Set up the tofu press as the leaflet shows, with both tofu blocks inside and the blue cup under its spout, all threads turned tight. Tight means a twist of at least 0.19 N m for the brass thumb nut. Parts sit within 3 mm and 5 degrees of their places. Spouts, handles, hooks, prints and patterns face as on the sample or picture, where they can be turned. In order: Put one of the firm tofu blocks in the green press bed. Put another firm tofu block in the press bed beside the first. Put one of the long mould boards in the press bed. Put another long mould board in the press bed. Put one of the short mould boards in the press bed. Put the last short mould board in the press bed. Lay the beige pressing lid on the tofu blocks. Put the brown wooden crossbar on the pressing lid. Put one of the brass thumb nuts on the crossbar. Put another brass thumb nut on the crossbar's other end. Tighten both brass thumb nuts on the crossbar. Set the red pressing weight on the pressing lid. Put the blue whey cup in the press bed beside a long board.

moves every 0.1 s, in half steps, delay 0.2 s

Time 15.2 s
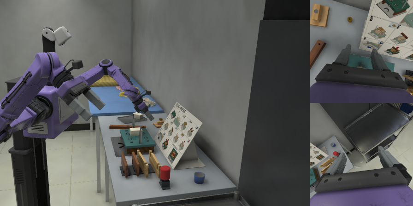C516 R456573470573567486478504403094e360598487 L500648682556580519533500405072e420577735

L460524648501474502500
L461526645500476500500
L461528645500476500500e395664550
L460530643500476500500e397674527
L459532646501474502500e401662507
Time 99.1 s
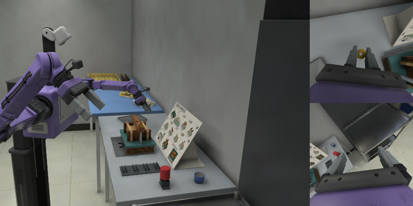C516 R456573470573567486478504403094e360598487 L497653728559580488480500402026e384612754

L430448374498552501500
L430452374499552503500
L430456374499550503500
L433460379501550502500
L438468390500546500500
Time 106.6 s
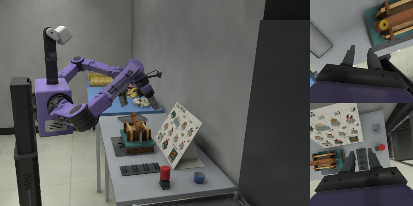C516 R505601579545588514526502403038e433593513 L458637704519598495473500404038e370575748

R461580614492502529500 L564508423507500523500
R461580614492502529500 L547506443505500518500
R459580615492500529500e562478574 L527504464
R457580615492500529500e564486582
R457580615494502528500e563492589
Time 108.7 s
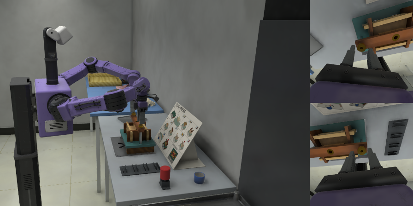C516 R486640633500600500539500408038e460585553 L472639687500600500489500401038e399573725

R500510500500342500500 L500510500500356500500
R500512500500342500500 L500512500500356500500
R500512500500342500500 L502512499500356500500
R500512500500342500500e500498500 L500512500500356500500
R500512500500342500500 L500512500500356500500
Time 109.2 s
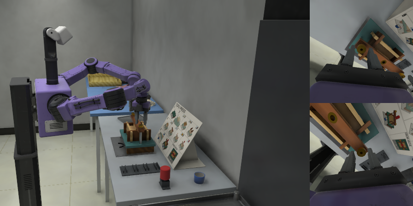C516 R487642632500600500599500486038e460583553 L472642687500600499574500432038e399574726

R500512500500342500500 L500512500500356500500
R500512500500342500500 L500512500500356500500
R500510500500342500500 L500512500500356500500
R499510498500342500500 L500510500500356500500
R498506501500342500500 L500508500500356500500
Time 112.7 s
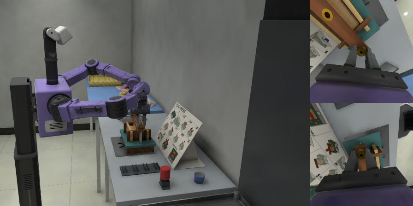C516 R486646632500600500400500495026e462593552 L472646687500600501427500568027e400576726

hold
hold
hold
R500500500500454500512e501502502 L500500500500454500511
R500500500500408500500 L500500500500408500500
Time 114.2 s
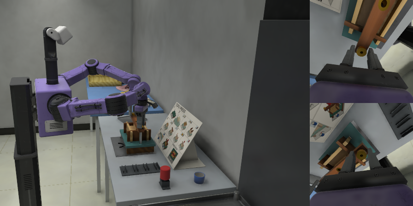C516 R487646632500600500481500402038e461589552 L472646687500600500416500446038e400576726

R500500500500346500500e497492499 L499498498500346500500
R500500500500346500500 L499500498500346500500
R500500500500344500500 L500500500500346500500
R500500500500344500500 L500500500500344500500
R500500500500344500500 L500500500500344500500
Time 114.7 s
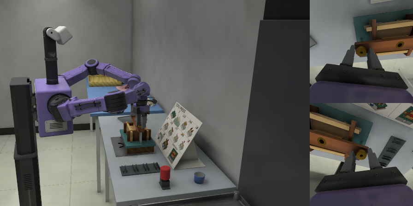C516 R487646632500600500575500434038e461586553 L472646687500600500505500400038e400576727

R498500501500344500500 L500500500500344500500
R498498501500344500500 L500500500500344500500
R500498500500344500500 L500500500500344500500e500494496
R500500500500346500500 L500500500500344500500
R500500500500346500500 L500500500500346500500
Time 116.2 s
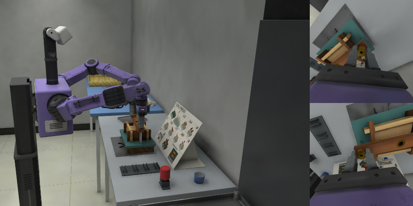C516 R487646632500600500489500599027e459581553 L472646687500600500563500578026e400576726

R499500503500656500500 L501500502500656500500
R499500503500658500500 L501500502500656500500
R499500503500658500500 L501500502500656500500
R499500503500658500500 L501500502500656500500
R499500503500656500500 L501500502500656500500
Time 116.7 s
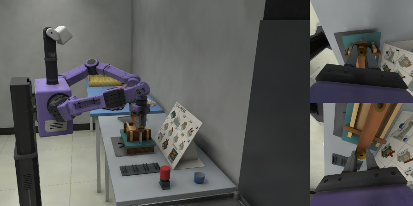C516 R487646632500600500578500562027e460583553 L472646687500600500599500486026e400576727

R499500503500656500500 L501500502500656500500
R501500502500656500500e504520496 L501500502500656500500
R501500502500658500500 L501500502500656500500
R501500502500658500500 L501500502500654500500
R502500504500658500500 L501500502500654500500
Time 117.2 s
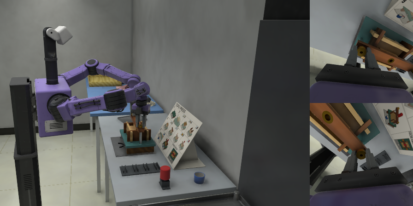C516 R486646632500600500593500464027e460585553 L472646687500600500538500407026e400576727

R502500504500658500500 L501500502500656500500
R501500502500658500500 L501500502500656500500
R501500502500658500500 L501500502500656500500
R503500501500658500500 L502500499500656500500
R503500501500658500500 L500500500500656500500
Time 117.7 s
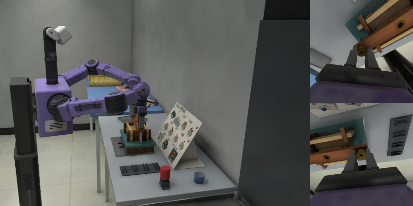C516 R486646632500600500515500401027e461588552 L472646687500600500439500421026e400577726

R503500501500656500500 L500500500500656500500
R503500501500656500500e504524500 L500500500500656500500
R503500501500656500500 L500500500500656500500
R503500501500656500500 L500500500500656500500
R502500499500648500500 L500500500500648500500
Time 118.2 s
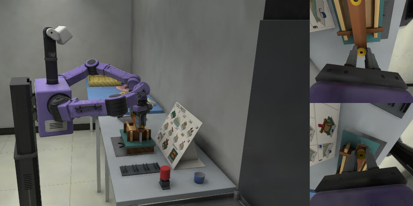C516 R486646632500600500422500437027e462591552 L472646687500600500401500513026e400577727

R502500499500610500500 L500500500500608500500
R500500500500566500500 L500500500500564500500
hold
hold
hold
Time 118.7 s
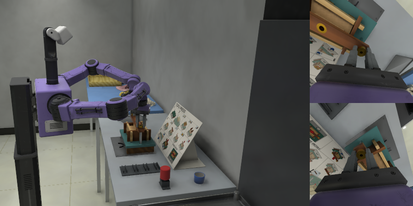C516 R486646632500600500402500519027e462595552 L472646687500600500445500584026e400577727

hold
R500500500500454500511 L500500500500454500512
R500500500500406500500 L500500500500406500500
R500500500500368500500 L500500500500368500500
R500500500500352500500 L500500500500352500500
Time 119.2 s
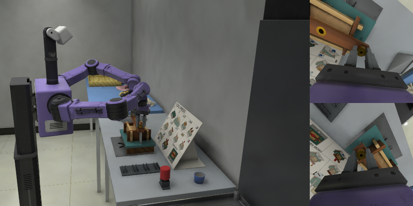C516 R486646632500600500402500520033e462595552 L472646687500600500446500584026e400577727

R500500500500348500500 L500500500500348500500
R500500500500344500500 L498500501500344500500e500494496
R500498500500344500500 L498500501500344500500
R500500500500344500500 L498498501500344500500
R500498500500344500500 L500498500500344500500
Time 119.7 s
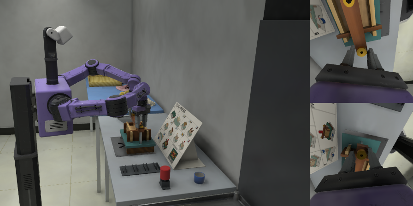C516 R487646632500600500427500432038e462591552 L472646687500600500400500505038e400577726

R500500500500346500500 L500498500500344500500
R500498500500346500500 L500500500500344500500
R500500500502346499500e497490499 L499500498500346500500
R500498500502344499500 L500500500500346500500
R499500498500344500500 L500500500500346500500
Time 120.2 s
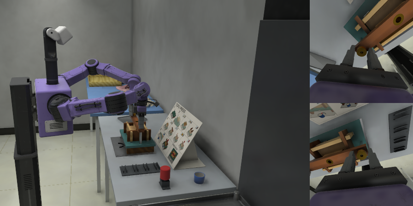C516 R487646632500600500522500402038e461587553 L472646687499600500445500416038e400576726

R500500500500344500500 L500500500500344500500
R500500500500344500500 L500500500500344500500
R500500500500344500500 L500500500500344500500
R500500500500344500500 L500500500500344500500
R500498500500344500500 L499500498500344500500
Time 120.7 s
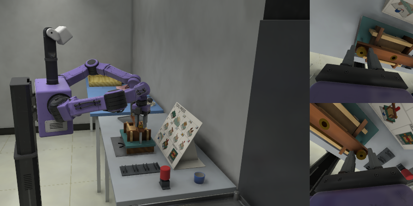C516 R487646632500600500595500470038e460585553 L472646687500600499545500411038e400576727

R498500501500346500500e499494503 L499500498501344502500
R498498501500346500500 L500500500501346502500
R500500500500346500500 L500500500501346502500
R500500500500344500500 L500500500500346500500
R500500500500344500500 L500500500500344500500
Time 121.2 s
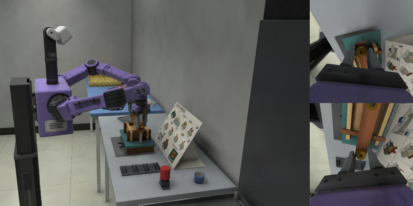C516 R486646633500600500574500567038e460583553 L472646687500600499600500494038e400577727

R500500500500344500500 L500498500500344500500
R500500500500360500476 L500500500500360500477
R500500500500438500500 L500500500500436500500
R500500500498528501500 L501500502500528500500
R498500501498602501500 L500500500500602500500
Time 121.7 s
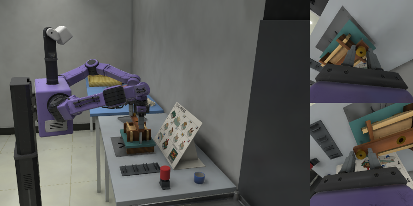C516 R487646633500600500480500598033e459580554 L472646687500600500557500582028e400577727

R498500501500638500500e504512498 L500500500500638500500
R498500501500652500500 L500500500500650500500
R498500501500656500500 L500500500500654500500
R498500501500656500500 L500500500500654500500
R499500503500656500500 L500500500500656500500
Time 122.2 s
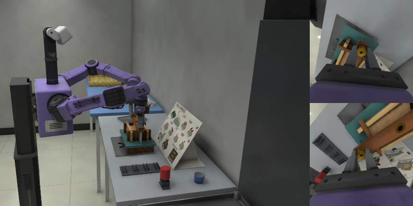C516 R487646632500600500527500596026e460581553 L472646687500600500589500546027e400577727

R499500503500658500500 L501500502500656500500
R499500503500658500500e505518497 L501500502500656500500
R499500503500658500500 L501500502500656500500
R500500504500658500500 L501500502500656500500
R500500504500658500500 L501500502500656500500
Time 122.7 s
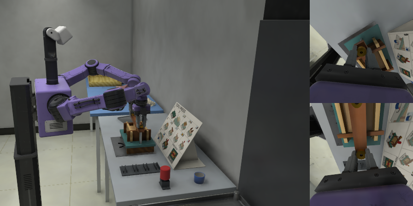C516 R486646632500600500597500525026e460583553 L472646687500600500585500447027e400577727

R502500504500658500500 L501500502500654500500
R502500504500658500500 L501500502500654500500
R502500504500656500500 L500500500500656500500
R502500504500656500500 L500500500500656500500
R504500503500658500500 L500500500500656500500
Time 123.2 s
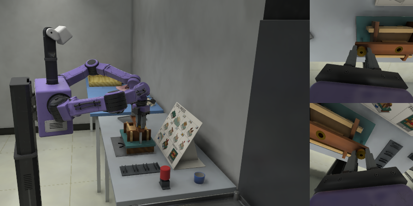C516 R486646632500600500570500429026e461586553 L472646687500600500497500400027e400577727

R504500503500658500500e504520498 L500500500500656500500
R503500501500658500500 L500500500500656500500
R503500501499658498500 L500500500500656500500
R503500501499658498500 L500500500500656500500
R503500501500658500500 L500500500500656500500
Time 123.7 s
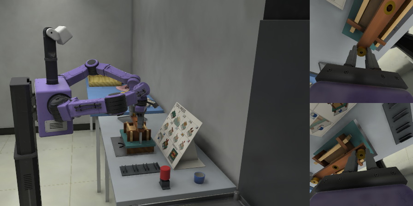C516 R486646632500600500474500403026e461589552 L472646687500600500412500452027e400577727

R503500501500658500500 L500500500500656500500
R502500499500658500500 L500500500500654500500
R502500499500650500500e504524498 L500500500500648500500
R502500499500610500500 L500500500500608500500
R502500499500564500500 L500500500500564500500
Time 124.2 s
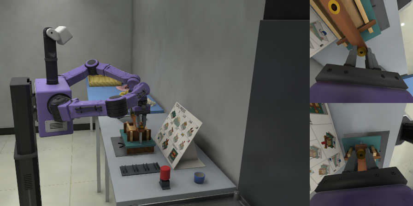C516 R486646633500600500403500474026e462592552 L472646687500600500415500552027e400577727

hold
hold
hold
hold
R500500500500454500512 L500500500500454500511
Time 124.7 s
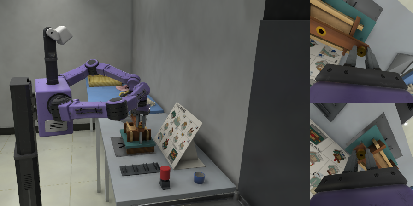C516 R486646633500600500403500522026e462595552 L472646687500600500448500586027e400577727

R500500500500406500500 L500500500500408500500
R500498500500366500500 L500500500500368500500
R500498500500352500500 L500500500500352500500
R498498501500348500500 L500500500500346500500e502494495
R499500498500346500500 L500500500500346500500
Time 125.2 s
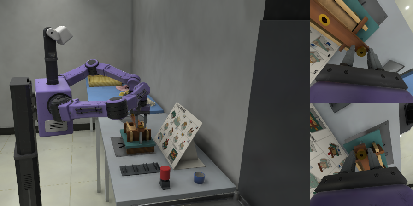C516 R487646632500600500401500487038e462593552 L472646687500600500422500562038e400577727

R500500500500344500500 L500500500500346500500
R499500498500344500500 L500498500500346500500
R500500500500344500500 L498498501500344500500
R500500500500344500500 L498498501500344500500
R500500500500344500500e497492499 L500500500500344500500
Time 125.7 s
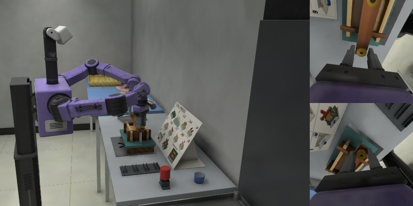C516 R487646632500600500461500408038e462589552 L472647687500600500406500465038e400576726

R500498500502346499500 L500500500500344500500
R500498500502346499500 L500500500500344500500
R500498500500346500500 L500500500500344500500
R500500500500344500500 L500500500500344500500
R498500501500344500500 L500500500500344500500
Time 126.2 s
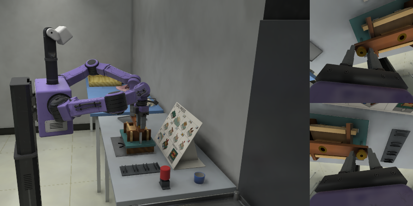C516 R487646632500600500560500420038e461587553 L472646687499600500484500401038e400577726

R500500500500344500500 L500500500500346500500
R500500500500344500500 L500500500500346500500
R500500500500344500500 L500500500500346500500
R500500500500344500500 L500500500500344500500e499494498
R498500501500346500500 L500500500500344500500
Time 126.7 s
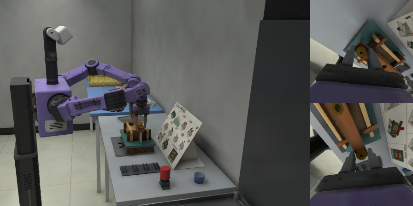C516 R487646632500600500599500511038e460584553 L472646687500600499577500436038e400577727

R500500500500346500500 L500500500500344500500
R499500498500346500500 L499500498500344500500
R500500500500344500500e498496501 L499500498500344500500
R500498500500344500500 L500498500500344500500
R500498500500360500477 L500498500500360500476
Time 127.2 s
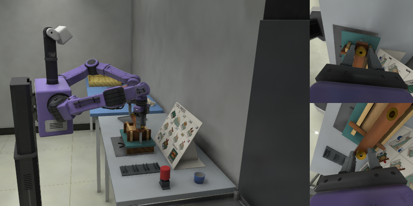C516 R486646632500600500540500591038e460581554 L473647687501600500594500535038e400576727

R500498500500438500500 L500498500500438500500
R500500500500528500500 L498500501500528500500
R498500501500600500500 L500500500500602500500
R498500501500636500500 L500500500500638500500
R498500501500650500500 L500500500500650500500
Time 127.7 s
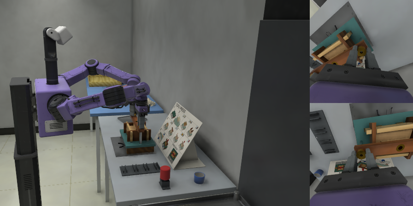C516 R487646632500600500474500597027e459580554 L472646687501600500551500586026e400577727

R498500501500654500500 L501500502500654500500
R499500503500656500500e505516497 L501500502500654500500
R499500503500656500500 L501500502500656500500
R499500503500656500500 L501500502500656500500
R499500503500656500500 L501500502500656500500
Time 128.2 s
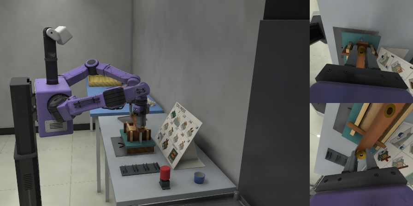C516 R487646632500600500564500577027e460582553 L472646687500600500600500507026e400577727

R499500503500656500500 L501500502500656500500
R499500503500656500500 L501500502500656500500
R501500502500656500500 L501500502500656500500
R501500502500654500500 L501500502500656500500
R502500504502654499500 L501500502500654500500
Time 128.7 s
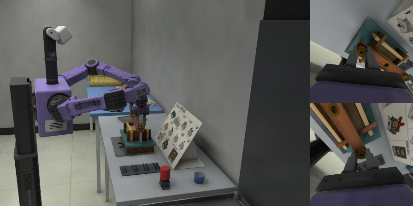C516 R486646632500600500598500483027e460584553 L472647687500600500556500417026e400577727

R502500504502656499500 L503500501500654500500
R502500504500656500500e504520500 L503500501500656500500
R501500502500656500500 L503500501500656500500
R503500501500656500500 L503500501500656500500
R503500501500656500500 L502500499500656500500
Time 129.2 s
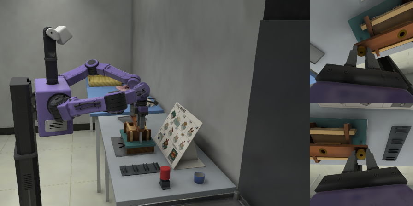C516 R486646632500600500535500406027e461587553 L472647687499600500457500410026e400577727

R503500501499656498500 L502500499500656500500
R503500501499656498500 L500500500500656500500
R503500501499656498500 L500500500500656500500
R503500501500656500500 L500500500500656500500
R503500501500656500500e504524500 L500500500500656500500
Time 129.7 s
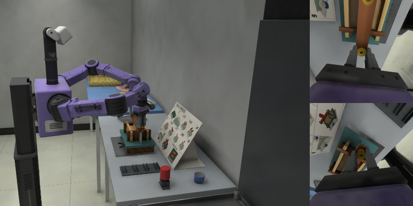C516 R486647632500600500436500423027e462590552 L472647687500600500400500492026e400577726

R502500499500648500500 L500500500500648500500
R502500499500608500500 L500500500500608500500
R500500500500564500500 L500500500500564500500
hold
hold
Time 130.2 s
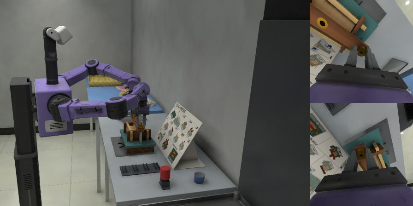C516 R486647632500600500401500511027e462594552 L472647687500600500439500579026e400577727

R500500500
hold
R500500500500492500511 L500500500500492500512
R500500500500454500500 L500500500500454500500
R500500500500408500500 L500500500500408500500
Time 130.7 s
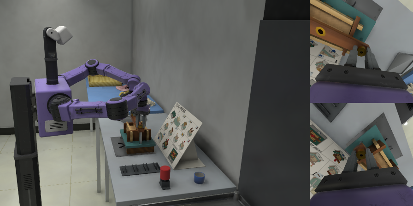C516 R486647632500600500403500523027e462595552 L472647687500600500449500586026e400577727

R500500500500372500500 L500500500500372500500
R500500500500354500500 L500500500500354500500
R500498500500348500500 L498500501500348500500e499496498
R500500500500346500500 L498500501500344500500
R500500500500344500500 L500498500500344500500
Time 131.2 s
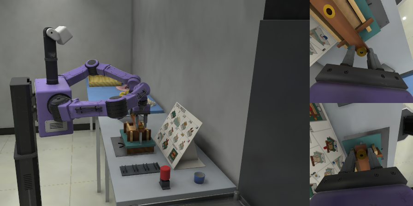C516 R487647632500600500406500467038e462592552 L472647687500600501411500545038e400577727

R500500500500344500500 L500498500500344500500
R500500500500344500500 L500498500500344500500
R500498500500344500500 L499500498500344500500
R500498500502344499500e497490499 L500500500502344499500
R500500500500346500500 L499500498502346499500
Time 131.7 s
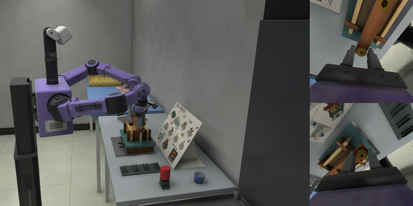C516 R487647632500600500481500402038e461588553 L472647687499600500416499446038e400577726

R499500498500346500500 L500500500500346500500
R500500500500346500500 L500500500500346500500
R500500500500344500500 L500500500500344500500
R498498501501344502500 L500500500500344500500
R500500500500344500500 L500500500500344500500
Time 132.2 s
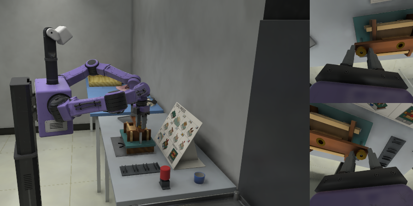C516 R487647632500600500575500434038e461586553 L472647687499600500504500400038e400577727

R500500500500344500500 L500500500500344500500e497494499
R500500500500344500500 L500500500500344500500
R500500500500344500500 L500500500500344500500
R500498500500346500500e498494501 L499500498500346500500
R500498500500346500500 L498500501500346500500
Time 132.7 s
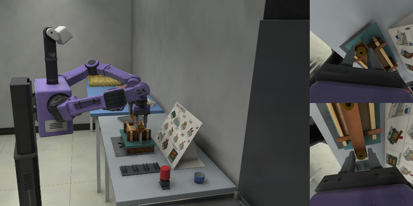C516 R487647632500600500595500532038e460583553 L473647687500600499589500454038e400577727

R498500501500346500500 L498500501500344500500
R500500500500344500500 L500500500500344500500
R500500500500344500500 L500498500500344500500
R500500500500360500476 L500498500500360500477
R499500498498438501500 L500500500500438500500
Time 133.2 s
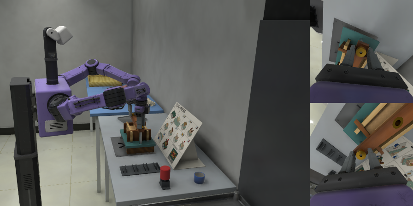C516 R486647633500600500521500598038e460581553 L472647687501600500585499553038e399576727

R498500501500528500500 L500500500500528500500
R498500501498600501500 L500500500500602500500
R498500501500638500500 L500500500500638500500
R498500501500652500500e504512498 L500500500500652500500
R498500501500656500500 L500500500500654500500
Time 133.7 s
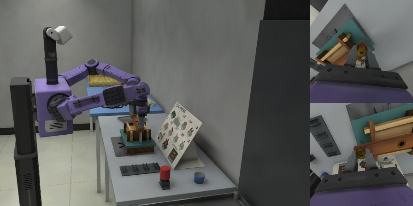C516 R487647632500600500488500599026e459580554 L472647687501600500563500577027e400577727

R498500501500656500500 L500500500500656500500
R499500503500658500500 L500500500500656500500
R499500503500658500500 L500500500500658500500
R499500503500660500500e505518497 L501500502500658500500
R499500503500660500500 L501500502500656500500
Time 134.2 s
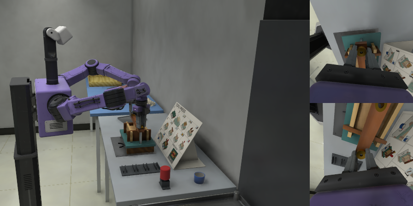C516 R487647632500600500578500563026e460582553 L472647687500600500599500487028e400577727

R499500503502664499500 L502500504500656500500
R501500502500662500500 L501500502500658500500
R500500500500660500500 L500500500500660500500
R500500500500658500500 L498500501500658500500
R500500500500658500500 L498500501500658500500
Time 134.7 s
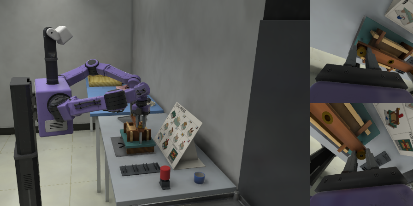C516 R486647632500600500593500464027e461585553 L472647687499600500539500408028e400577726

R500500500500658500500 L501502502500658500500
R500500500500658500500 L501502502500660500500
R498500501500656500500 L501502502500660500500
R498500501500658500500e504520498 L499500503500658500500
R499500503500658500500 L501500502500658500500
